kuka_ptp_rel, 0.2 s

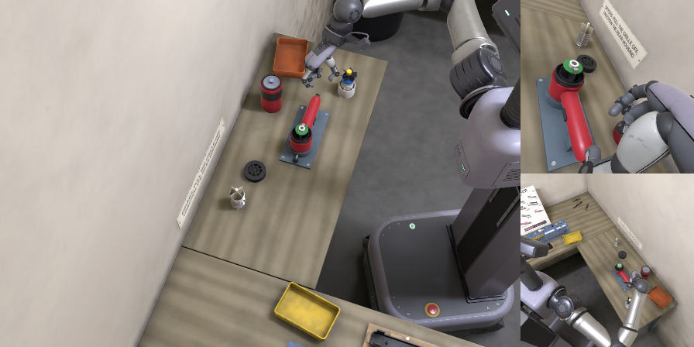R joints 127 104 60 117 -75 -62 2, 402 -292 131, -10 33 -94, 96 29 0, 26, tips 13 12 91, 13 65 91, 5 37 62, -8 34 55. Torso joints 713. Camera 627 664 1480, -3 -47 -88, -99 11 -3

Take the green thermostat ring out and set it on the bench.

PTP_REL {A1 -1.00, A2 -9.90, A3 -1.03, A4 3.38, A5 -10.29, A6 4.15, A7 11.51}
GRIP(27.8)
SET_thumb({thumb_x 0.0, thumb_y -1.0, thumb_z -0.6})
SET_index({index_x 0.0, index_y 1.5, index_z 0.0})
SET_middle({middle_x 0.3, middle_y 0.0, middle_z 1.1})
SET_ring({ring_x 0.0, ring_y -0.3, ring_z 0.9})
